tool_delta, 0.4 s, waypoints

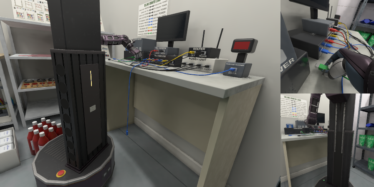R 3 60 1120, 43 85 32, 59 0 -81, 3, tips 13 28 104, 13 51 105, 5 36 55, -8 34 50, -18 33 45. Base. Camera 939, 2 31 95, 100 -6 0

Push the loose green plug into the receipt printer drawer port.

R516451444500500500497t501509497i501491497m500501499r499501499l500501499
